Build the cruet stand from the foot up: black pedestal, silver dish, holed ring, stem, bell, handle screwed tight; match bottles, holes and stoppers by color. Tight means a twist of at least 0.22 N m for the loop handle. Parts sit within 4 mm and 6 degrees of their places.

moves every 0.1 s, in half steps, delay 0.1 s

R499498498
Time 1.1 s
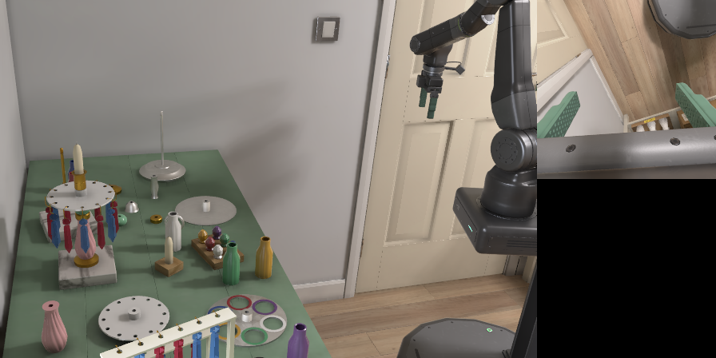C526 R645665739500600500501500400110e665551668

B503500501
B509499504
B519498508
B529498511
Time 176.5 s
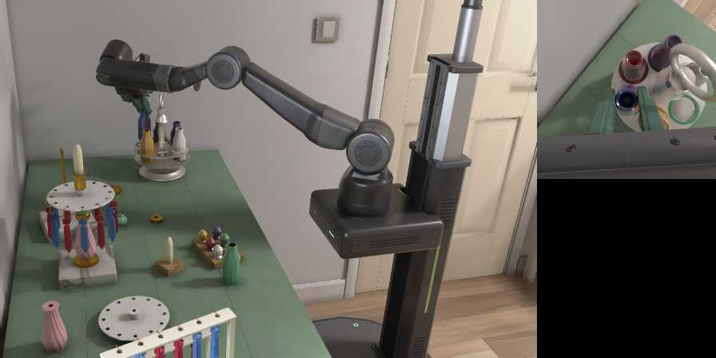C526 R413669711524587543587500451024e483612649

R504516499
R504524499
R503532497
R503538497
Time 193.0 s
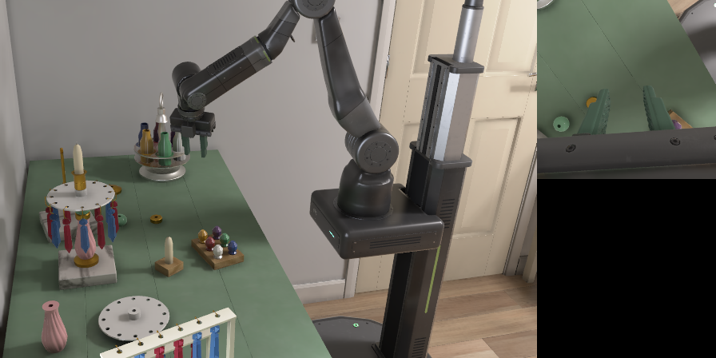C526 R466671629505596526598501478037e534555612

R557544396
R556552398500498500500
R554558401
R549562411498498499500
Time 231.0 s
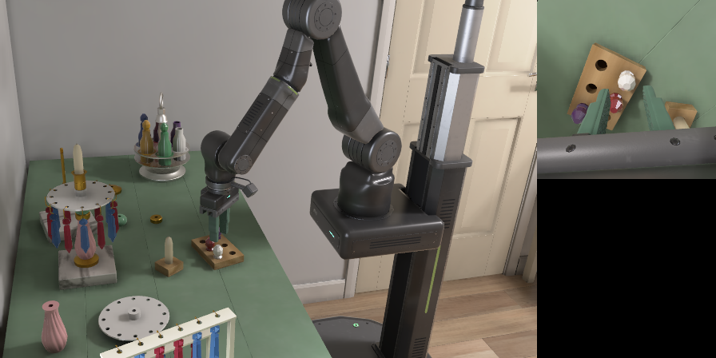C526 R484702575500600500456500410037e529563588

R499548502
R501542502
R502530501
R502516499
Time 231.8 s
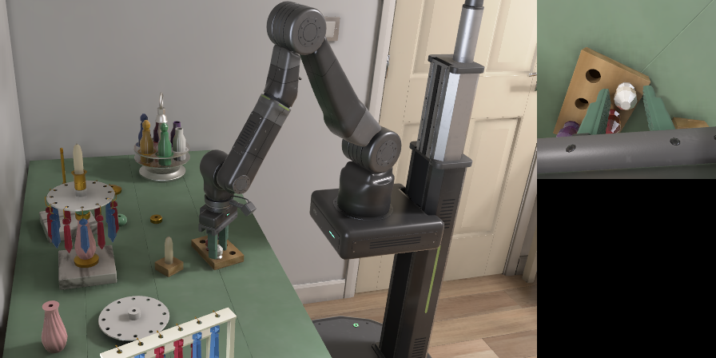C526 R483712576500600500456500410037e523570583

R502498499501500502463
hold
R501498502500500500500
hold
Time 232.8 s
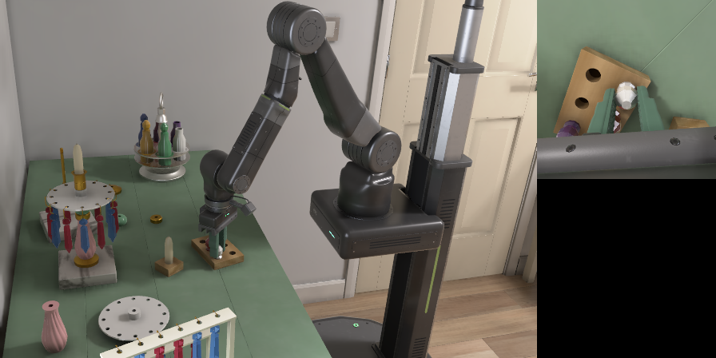C526 R483711576500600500456500410024e523569584

R502460501
R499444504
R495434520
R488432539
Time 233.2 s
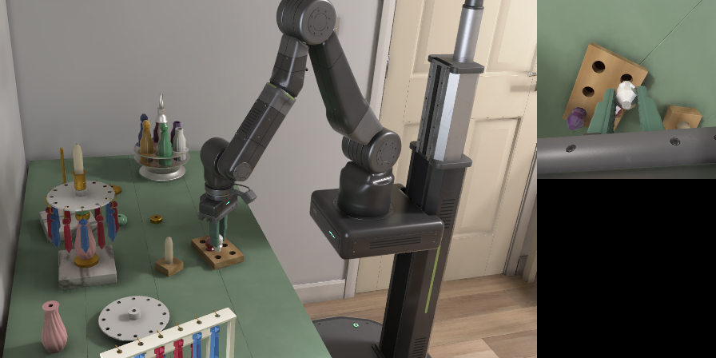C526 R483700577500600500456500410024e530563589

R481440564
R473450587500502500500
R467460608
R462468619500502500500
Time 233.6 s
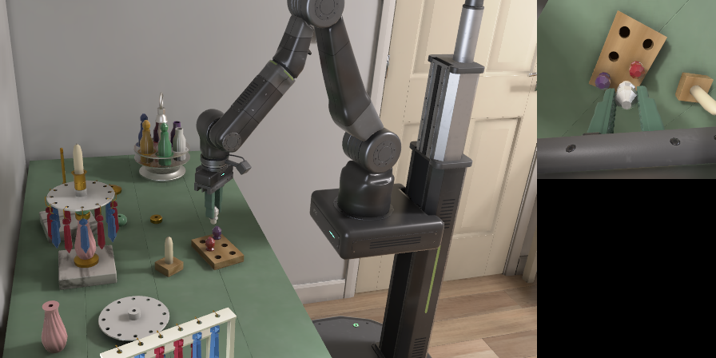C526 R477689595500600499456500410024e533557602

R459472624
R460470626502502501500
R460470626
R460470626502502499500
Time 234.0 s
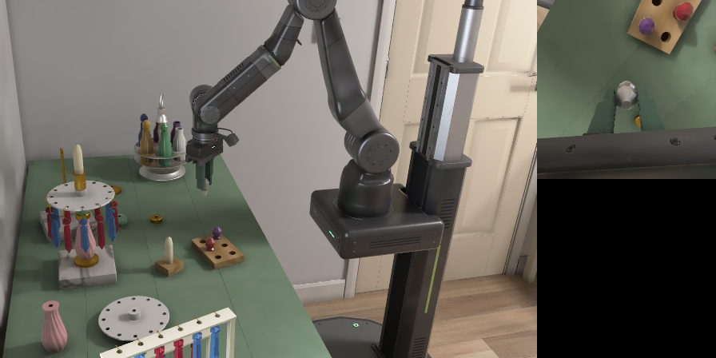C526 R468683622500600499455499411024e531556616

R460470626
R460470626502502501500
R460470626502502501500
R459472624
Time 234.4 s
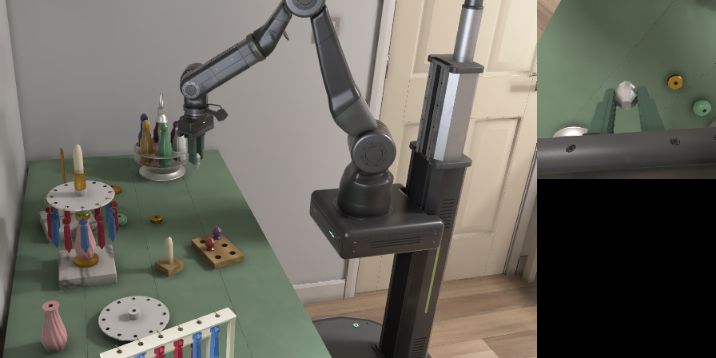C526 R459676649500600500453500412024e527558628

R459470624500502500500
R461470624
R461470624502502501500
R461472622502502501500
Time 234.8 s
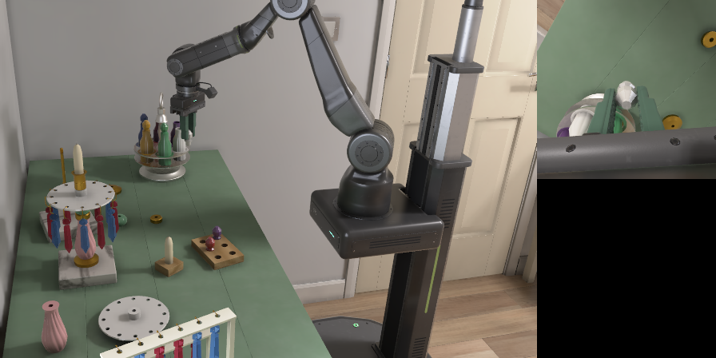C526 R450670676500600500452500412024e521563640

R465476615
R470480603500502500500
R476488580
R483496557
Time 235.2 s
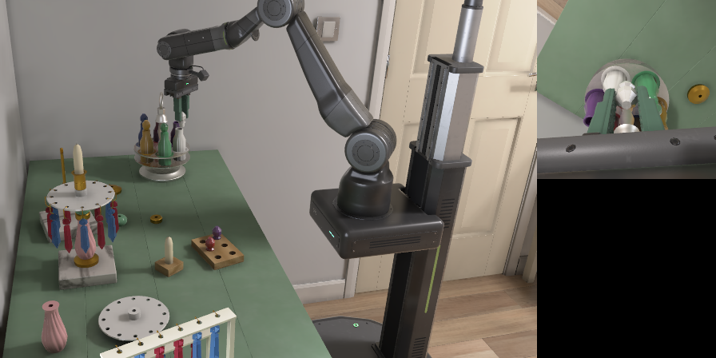C526 R443666699500600499451499413024e514571651

R491504532
R498506513
hold
hold
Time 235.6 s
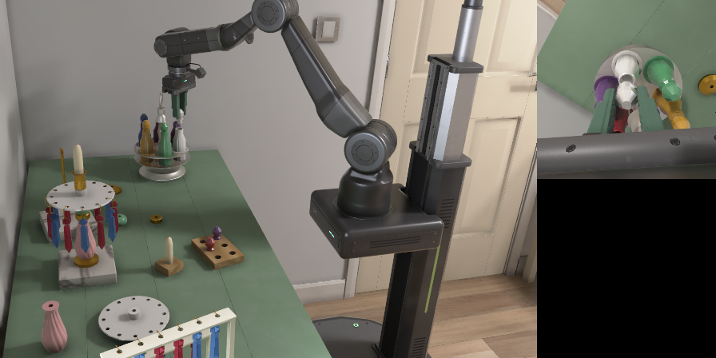C526 R442668703500600500451500413024e512574654

hold
hold
hold
R503498495
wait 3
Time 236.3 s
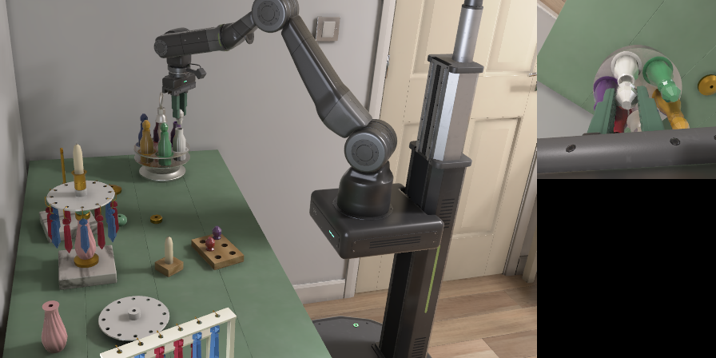C526 R442668703500600500451500413024e512573654

R502502499
R502508499
R502518499
R502524499
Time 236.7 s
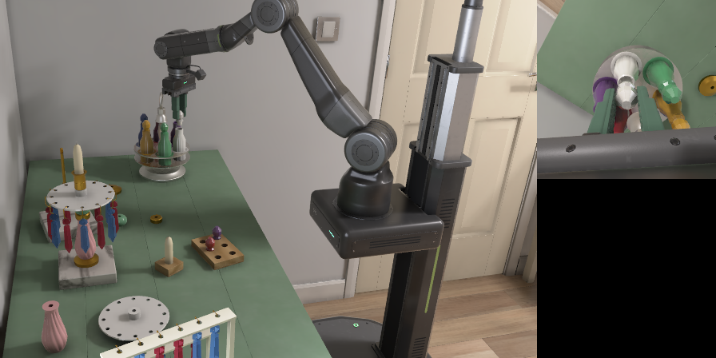C526 R442670703500600500451500413024e511574654

R502526499
R502524499
R502518499
R502510499
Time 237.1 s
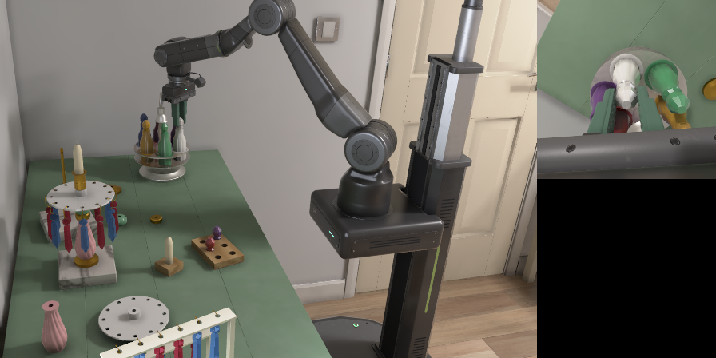C526 R441675703500600500451500413024e510576655

hold
hold
R503500497500502500514
hold
R504500499500500500500
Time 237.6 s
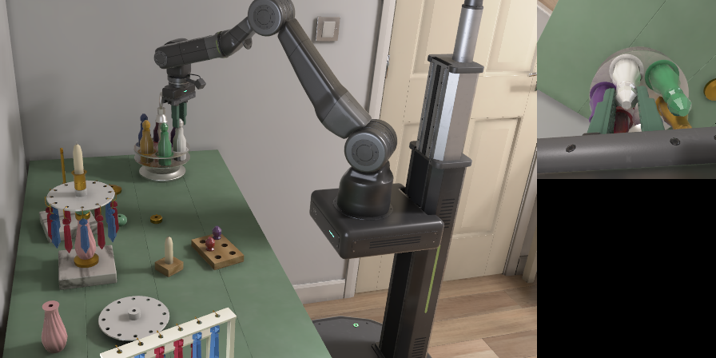C526 R442676703500600500450500413024e510576655

hold
hold
hold
hold
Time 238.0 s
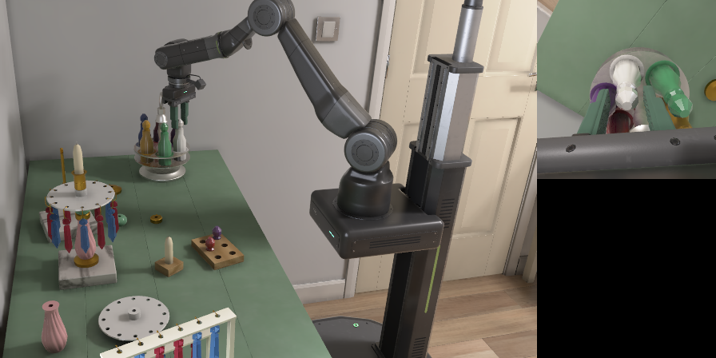C526 R442676703500600500451500413038e510576655

hold
R501490498
R501480498
R505466494
R507454488
R511450468500502500500
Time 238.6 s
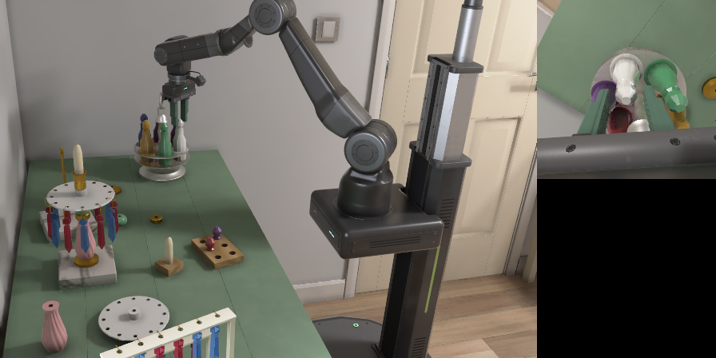C526 R442671702500600500451500413038e512573653

R518452447500504500500
R525464422500504500500
R533476401500504500500
R537488385500506500500
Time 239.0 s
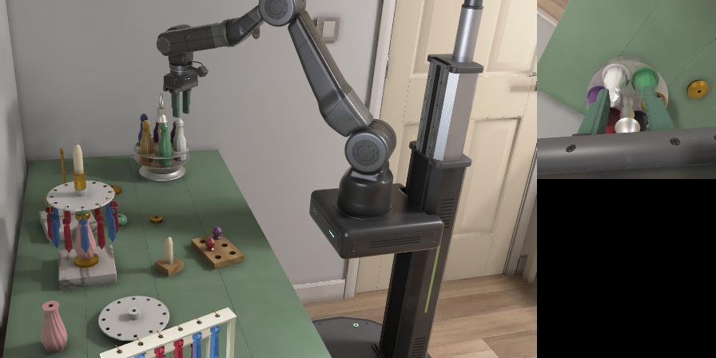C526 R446662689500600500448500414038e520564644

R539494378500506500500
R541498376500506500500
R541498376
R541498376498504501500
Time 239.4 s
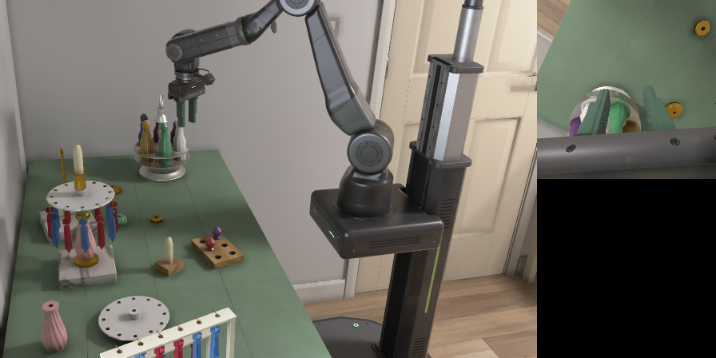C526 R454662663500600501445500417038e530556631

R541500376498506501500
R541504376500506500500
R539510378499506498500
R537522383
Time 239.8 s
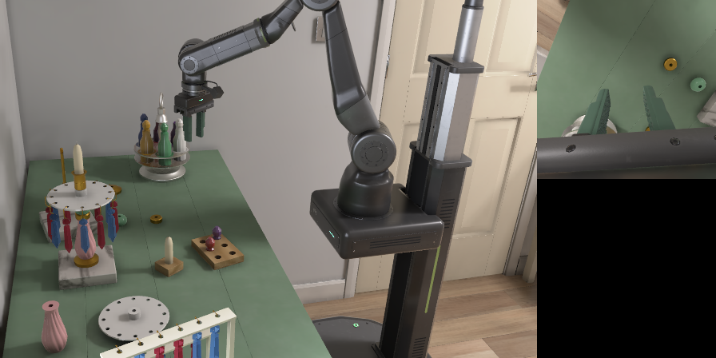C526 R462662636500600501441501419038e539552621

R534538390498504501500
R533552392498506501500
R534564396498506501500
R533570399498506501500
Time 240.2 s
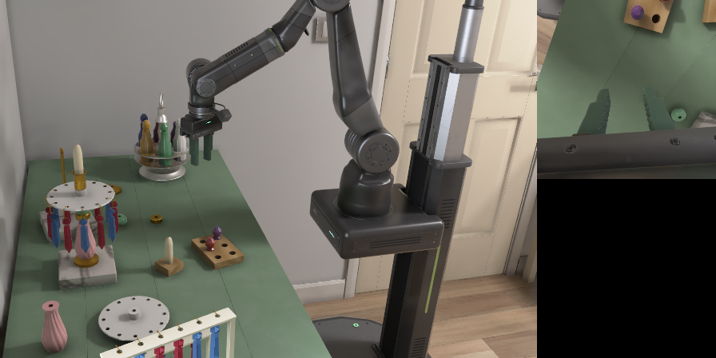C526 R469672612500600500438500421038e539553612

R531572401
R527572409500504500500
R525570422500504500500
R519560442498504501500
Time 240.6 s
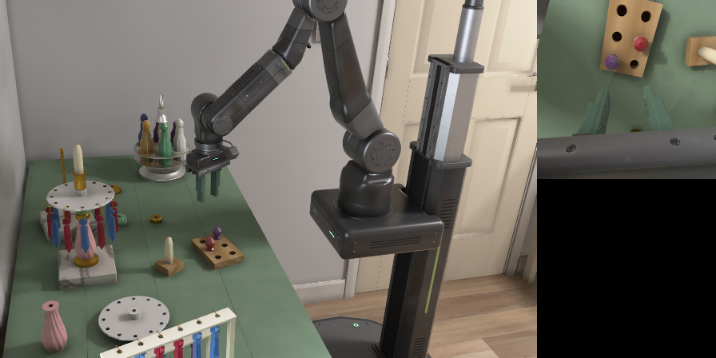C526 R476687591500600501436501424038e533558599

R514546463
R507530481
R502518493
R502508499
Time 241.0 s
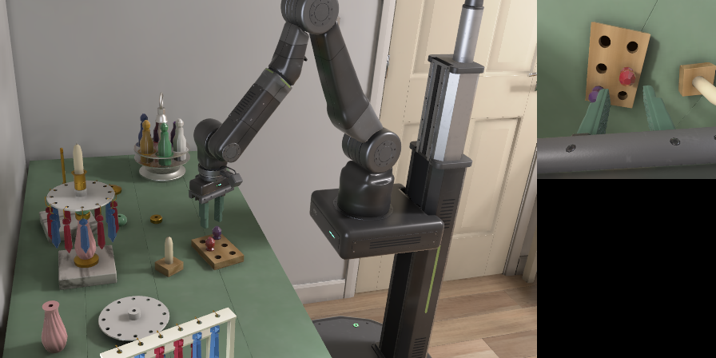C526 R478696584500600500435500424038e529561594

hold
hold
R501498502
hold
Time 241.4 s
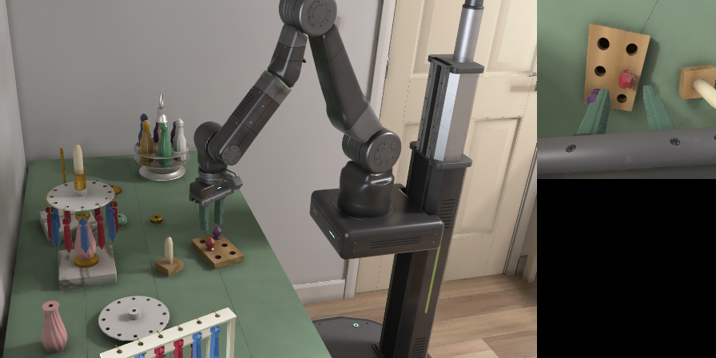C526 R478697584500600500435500424038e529562594

hold
R501500504
hold
hold
R501498502
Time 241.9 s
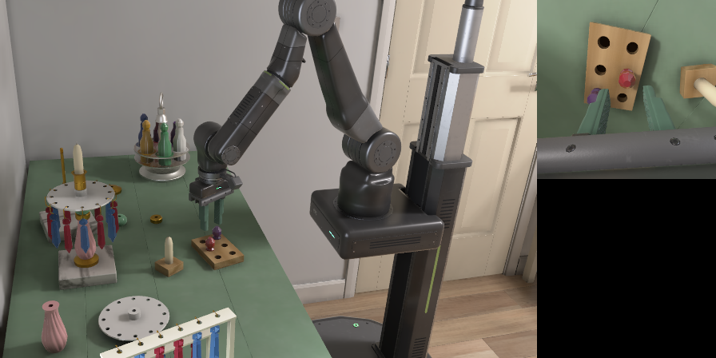C526 R478697584500600500435500424038e529562594

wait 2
R502508499
R500520500
R500536500
R501546502
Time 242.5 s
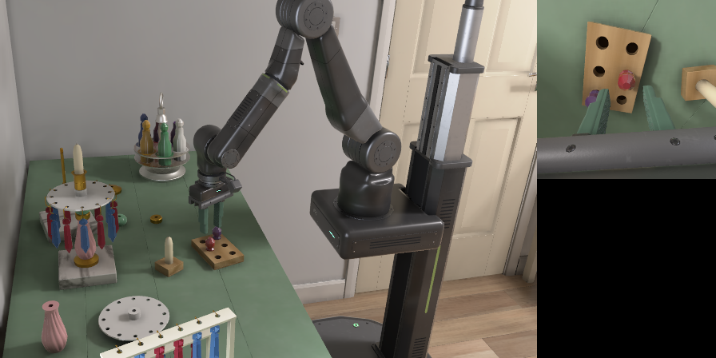C526 R478702584500600500435500424038e525564593

R501548502
R500542500
R500528500
R502514501
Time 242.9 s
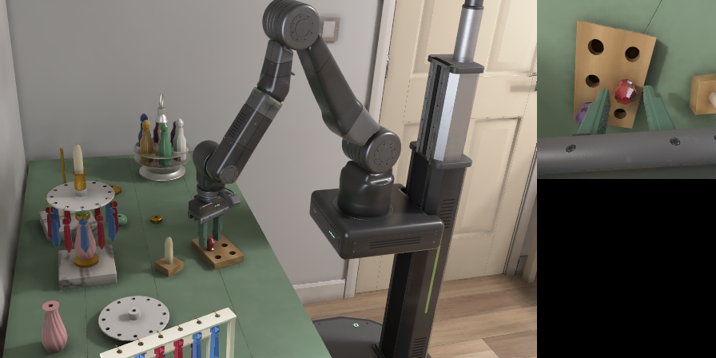C526 R477711584500600500435500424038e519570589

R502504501
hold
hold
R501500502500500500463
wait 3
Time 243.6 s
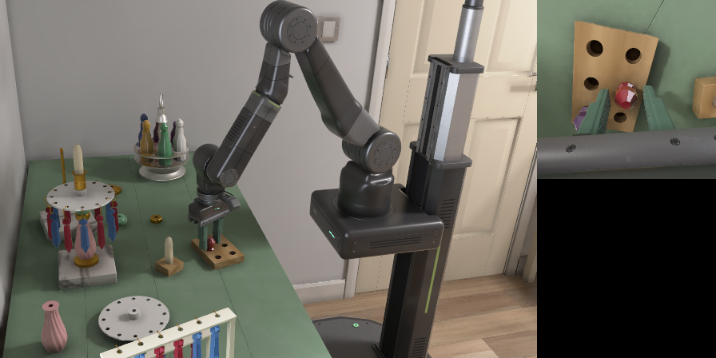C526 R477712584500600500435500424038e519570589

hold
hold
hold
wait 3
R502488499
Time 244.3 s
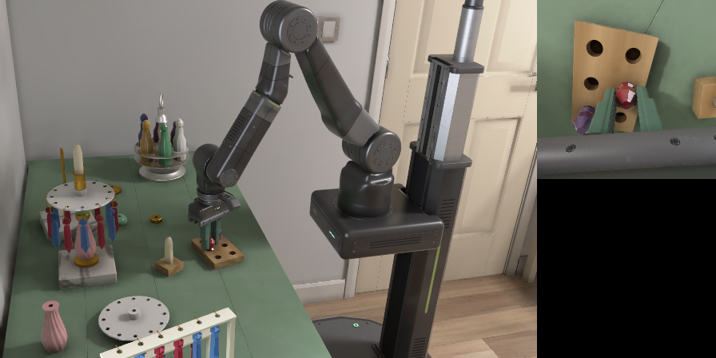C526 R477712584500600500435500424023e519570589

R502476499
R501460502
R499444504
R488426510
